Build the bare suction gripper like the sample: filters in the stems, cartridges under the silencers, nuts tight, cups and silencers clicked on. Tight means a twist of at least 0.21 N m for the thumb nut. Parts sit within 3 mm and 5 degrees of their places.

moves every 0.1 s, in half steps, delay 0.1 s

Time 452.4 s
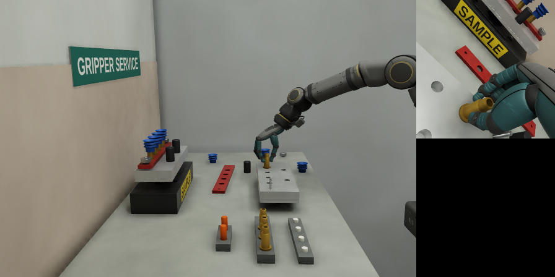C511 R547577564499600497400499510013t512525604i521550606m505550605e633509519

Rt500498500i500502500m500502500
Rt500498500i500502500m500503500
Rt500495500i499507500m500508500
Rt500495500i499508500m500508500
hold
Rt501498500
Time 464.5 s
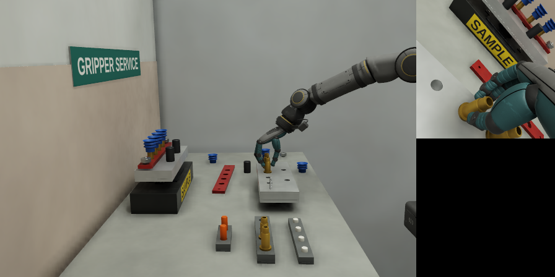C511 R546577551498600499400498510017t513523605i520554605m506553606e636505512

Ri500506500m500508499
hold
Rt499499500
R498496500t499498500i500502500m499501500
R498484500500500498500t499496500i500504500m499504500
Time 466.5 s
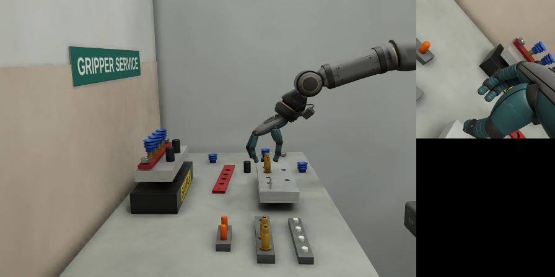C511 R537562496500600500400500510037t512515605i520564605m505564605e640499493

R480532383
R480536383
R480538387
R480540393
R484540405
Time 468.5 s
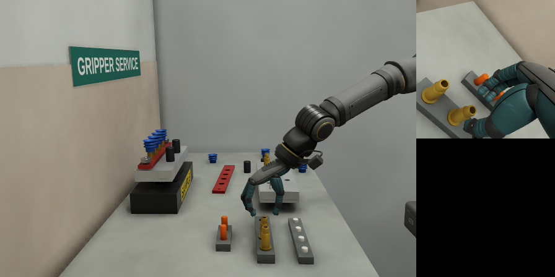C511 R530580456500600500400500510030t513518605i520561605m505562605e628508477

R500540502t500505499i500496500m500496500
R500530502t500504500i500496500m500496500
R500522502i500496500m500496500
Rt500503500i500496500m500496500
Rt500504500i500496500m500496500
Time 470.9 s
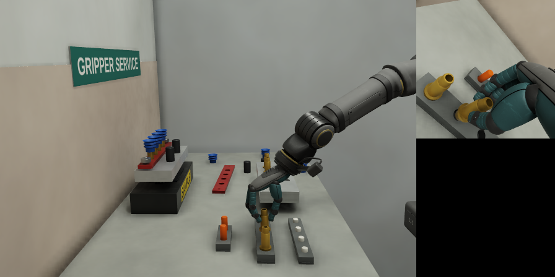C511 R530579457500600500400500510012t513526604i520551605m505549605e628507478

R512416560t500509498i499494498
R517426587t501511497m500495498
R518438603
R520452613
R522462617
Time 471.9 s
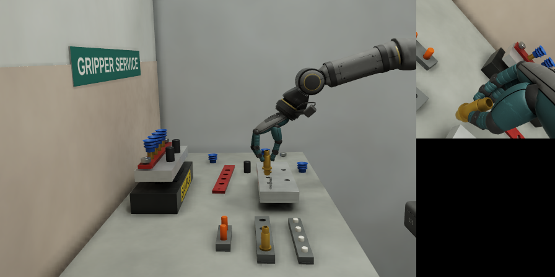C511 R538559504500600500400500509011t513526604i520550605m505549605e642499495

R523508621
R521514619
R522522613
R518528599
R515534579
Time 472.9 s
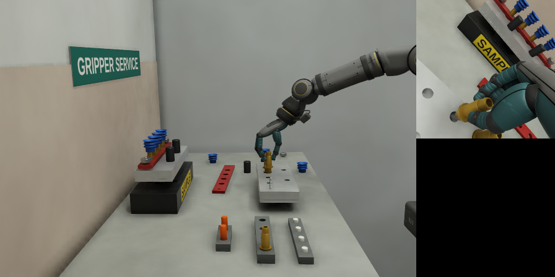C511 R545569538500600500400500510011t513526604i520550605m505549605e639501505

hold
R500498500
hold
hold
R500498498
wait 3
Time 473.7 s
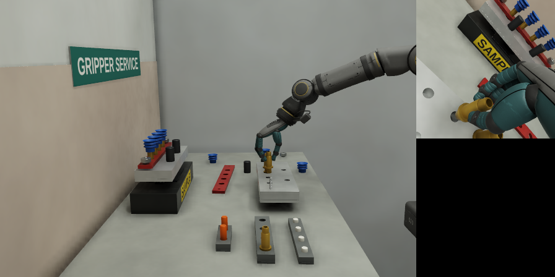C511 R545569537500600500400500510011t513526604i520550605m505549605e639501505

R500500502
R498504502t500510497
R496508502
R498510502
R498510502
R500512500
R500512500
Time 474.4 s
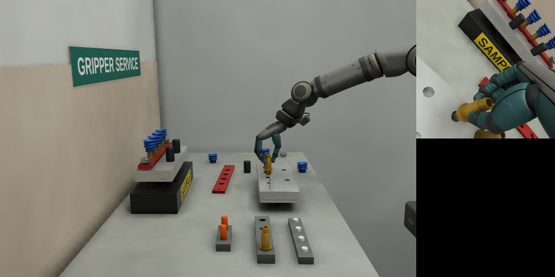C511 R544571538500600500400500510011t513526604i520550605m505549605e638501505

R500512500
R500510502
R500510500
R500510500
R500512500
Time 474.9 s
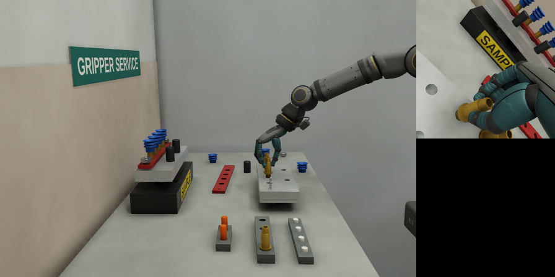C511 R544574537500600500400500510011t513526604i520550605m505549605e637502506

R500512502
R500512502
R500510500
R500506500
R500502500
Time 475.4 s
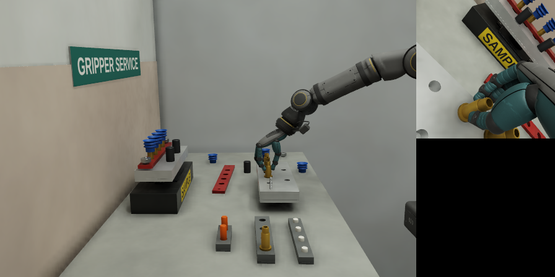C511 R544577537500600500400500510011t513526604i520550605m505549605e637502506

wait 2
Rt500505499i500497499m500498499
Rt500501500i500500501m500499500
R500498500t500499500i500501500m500501500
Rt500498500i500502500m500502500
Rt500498500i500502500m500503500
Rt500497500i500503500m500503500
Rt500494500i500508500m500510500
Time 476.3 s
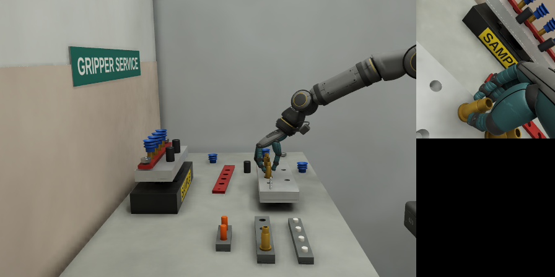C511 R544577537500600500400500510016t513523605i520553606m505551605e637502506

Rt500496500
hold
Rm500502500
R500498500t500499500m500501500
R500486500t500496500i500504500m500504500
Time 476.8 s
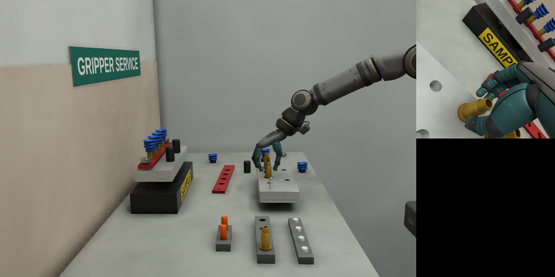C511 R544577537500600500400500510029t513519605i520560606m505560605e637502506

R502468500t500496500
R502446498
R500432492
R493424468
R488426440
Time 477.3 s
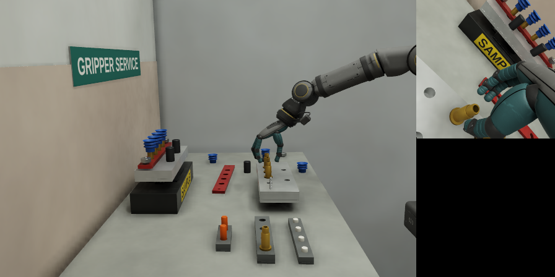C511 R545567536500600500400500510036t512515605i520564606m506564605e640500503

R483444409
R480464393
R478486383
R479498379
R479510379
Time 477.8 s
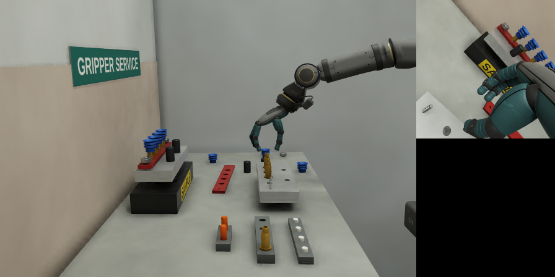C511 R541557514500600500400500510037t512515605i520564606m506564605e642498496

R479514379
R478520381
R478524381
R478528383
R478530383
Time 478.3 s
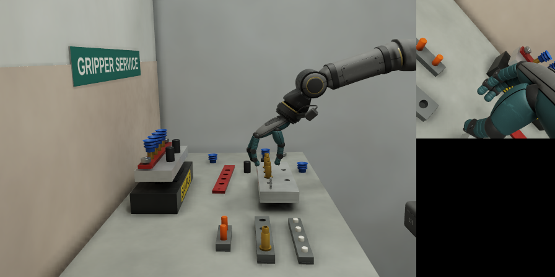C511 R536561486500600500400500510037t512515605i520564606m506564605e638500490

R478532385
R480534385
R480538387
R482540393
R484540407e470532449
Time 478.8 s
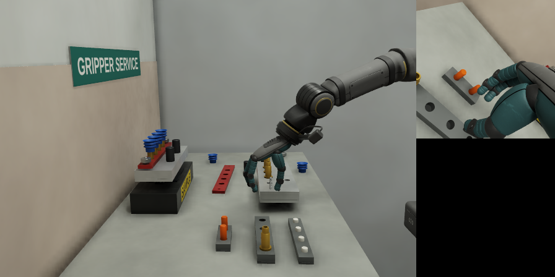C511 R531569459500600500400500510037t512515605i520564606m506564605e630506480

R487536421
R490532442
R493528462
R495518482
R498506494
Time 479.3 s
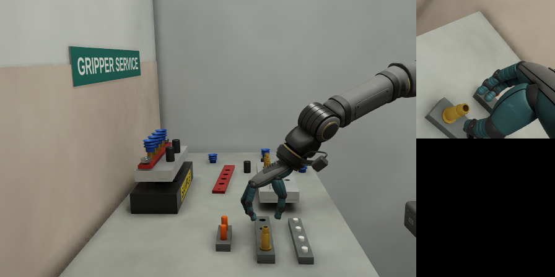C511 R528577444500600500400500510037t512515605i520564606m506564605e626511472

hold
hold
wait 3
R500500504
hold
hold
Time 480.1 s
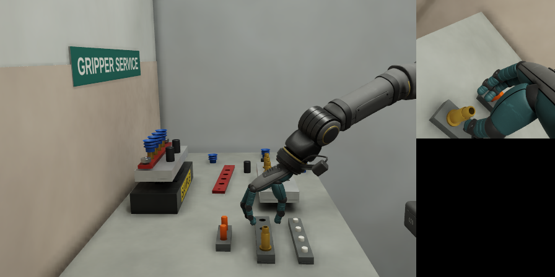C511 R528578444500600500400500510037t512515605i520564606m506564605e626511472

hold
R500514502t500504500i500496500m500497500
R500528502t500506500i500494500m500495500
R500538502t500506500i500494500m500495500
R500538502t500505500i500493500m500495500
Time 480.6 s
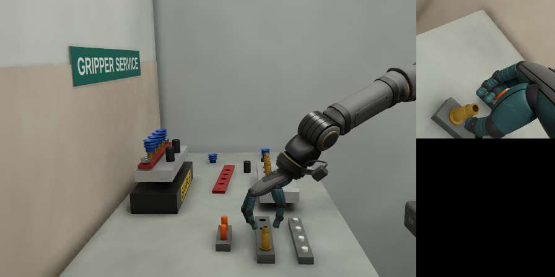C511 R528582444500600500400500510027t512520605i520559606m505560605e625512471

R500530502t500505500i500493500m500495500
R500522502t500504500i500493500m500495500
R500510502t500504500i500493500m500495500
Rt500504500i500493500m500495500
Rt500500499i500498499m500494500
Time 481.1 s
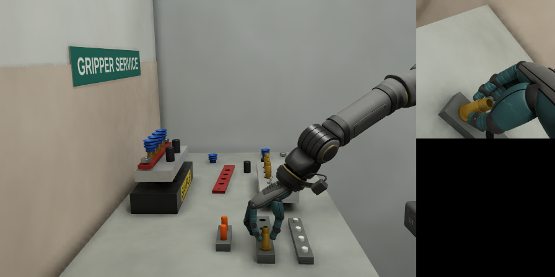C511 R528587444500600500400500510014t512525605i521550606m505553606e624513470

Rt500499500m500494500
Rm500494500
Rt501503499i499497499m500499499
Rt501508498i499495499m500499498
Rt501510498i499495499m500498498
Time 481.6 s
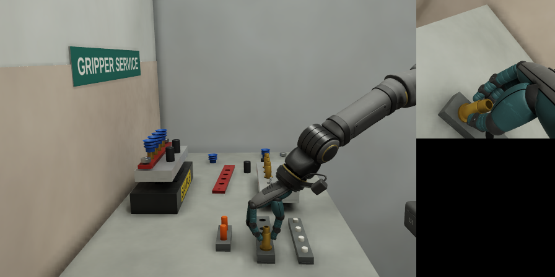C511 R528587444500600500400500510013t513524604i520549605m506549605e624513470

Ri499495499
hold
Ri499494498
Rm499496498
hold
hold
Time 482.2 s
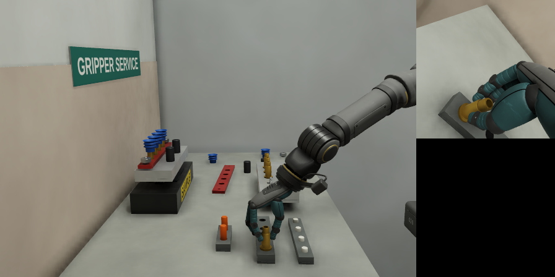C511 R528587444500600500400500510011t512525605i521549606m505549605e624513470

R500484502t501509497
R500468502m500497499
R502444506t501510497
R503428516
R507416538t501511497i498493498m500496498
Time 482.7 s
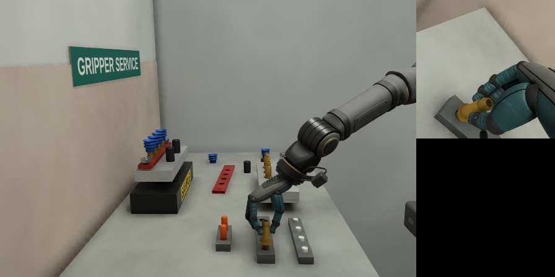C511 R528580444500600500400500510011t512525604i521549606m505549605e626511472

R512412560
R515420587
R520432601
R520446611
R522456617
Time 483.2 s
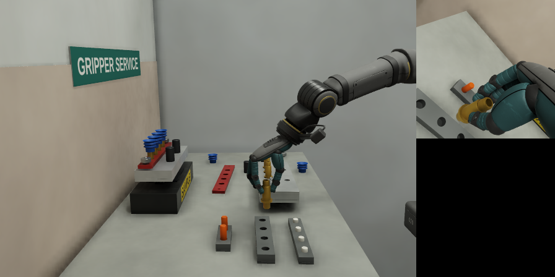C511 R532563461500600500400500509011t512525604i520549606m505548605e634503482

R521466621
R523474623
R523484623
R523492623
R523500625
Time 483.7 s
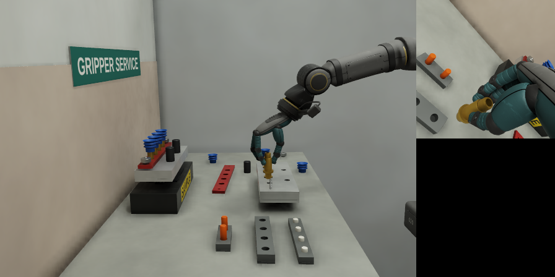C511 R537556489500600500400500509011t512525604i520549606m505548605e641498491

R523506623
R521518621
R520528613
R518540595
R513546575
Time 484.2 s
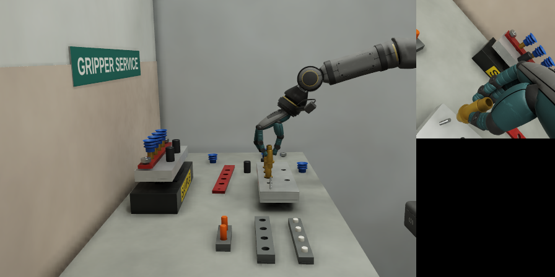C511 R542560516500600500400500509011t512525604i520549606m505548605e642498497

R508548546
R505542526
R502526510
Rm500497499
hold
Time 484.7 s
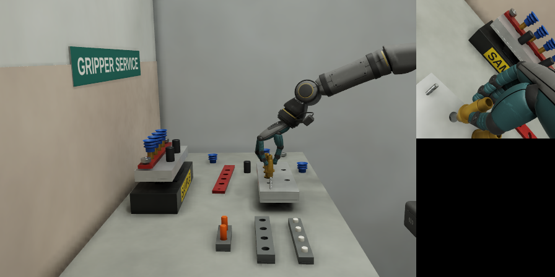C511 R543569524500600500400500509011t512525604i520549606m505548605e640499500

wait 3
R500498500
hold
hold
R500502498498500502500
R498506498494500506500
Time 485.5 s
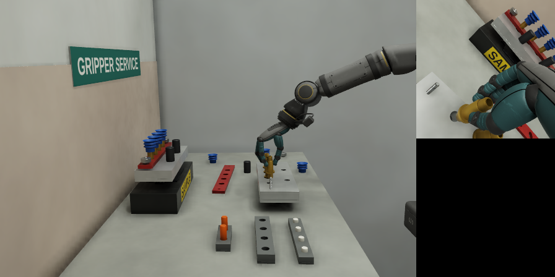C511 R543569524500600500400500510011t512525604i520549606m505549605e640499500

R498510500492500508500
R500510500
R500512502
R500510500
R500512500
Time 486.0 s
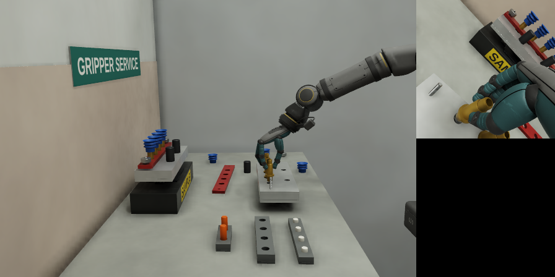C511 R543572524496600496401497510011t512525604i520549606m505549605e640499501

R500510500
R500512500
R500512502
R500498500
hold
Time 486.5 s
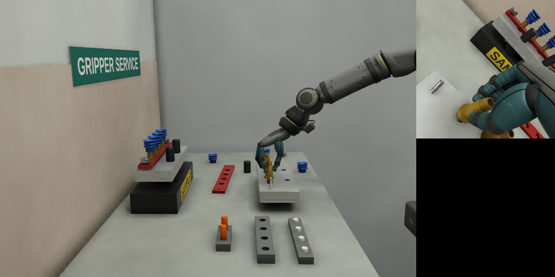C511 R543573524496600496401496510011t512525604i520549606m505549605e640500501

hold
hold
hold
hold
hold
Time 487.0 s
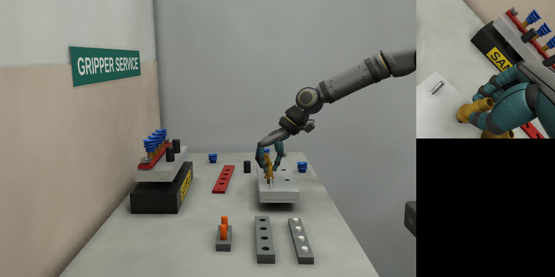C511 R543573524496600496401497510011t512525604i520549606m505549605e640500501

R500502500
R500506502
R500510502
R500514500
R500498498
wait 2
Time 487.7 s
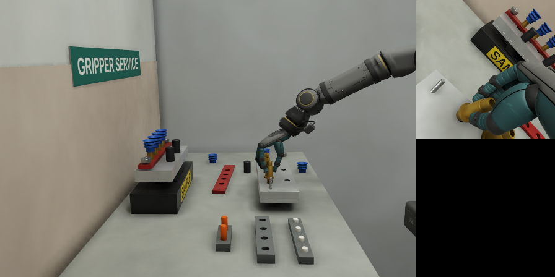C511 R543573524496600496401497510011t511526604i520549606m505549605e640500501

hold
R500498502
hold
R500494502
R500486500
R500480500
R500476500
R500480502
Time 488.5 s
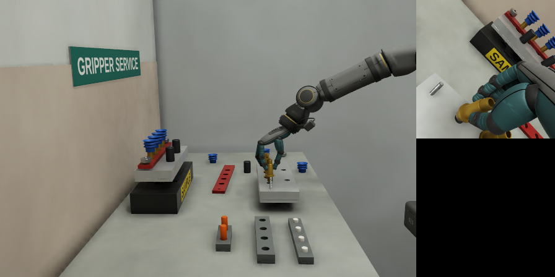C511 R543571524496600496401497510011t512526604i520549606m505549605e641499501

hold
hold
hold
R500500500
R498504500506500500500
R498508500510500500500
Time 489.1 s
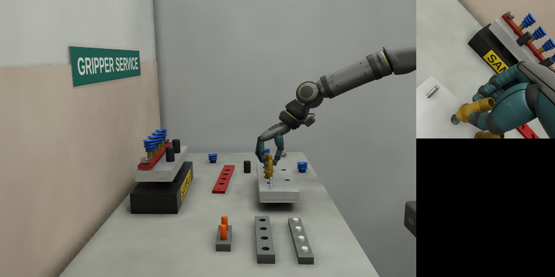C511 R543569524496600497401497510011t512526604i520549606m505549605e641499500

R498510500510500500500
R500510500
R500510500
R500510500
R500512500
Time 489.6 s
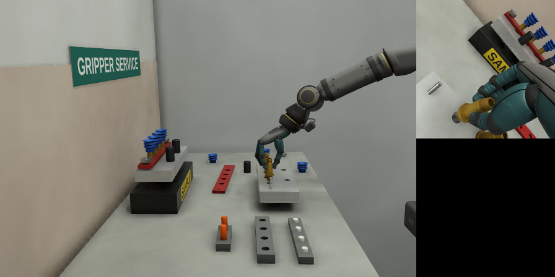C511 R543572524496600501401496509011t512526604i520549606m505549605e641499500

R500512500
R500512502
R500510502t503510497i499492497m500497499
R500510500
R500510500
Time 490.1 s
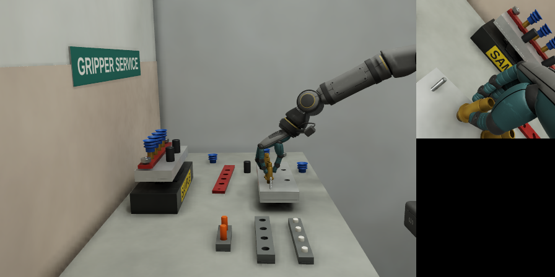C511 R543575524496600501401496509011t512525604i521548606m505549605e640500500

R500510500
R500510502
R500510500
R500510500
R500508500
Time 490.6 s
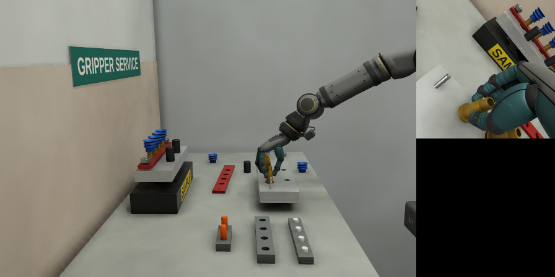C511 R543577524496600501401496509011t512525604i521548606m505549605e639500501

hold
hold
R500498500
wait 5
R500500500t502505499i499496499m500499500
Rt500501500i500499500m500499500
Rt500499500i500501500m500501500
Rt500498500i500502500m500502500
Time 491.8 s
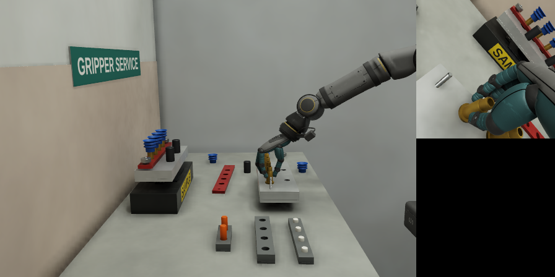C511 R543577524496600501401496509013t512524604i522550606m505550606e639500501

Rt500498500i500502500m500503500
Rt500497500i500503500m500503500
Rt501493500i499510499m500510499
Rt501495500m500508499
Rt501498500m500506500
hold
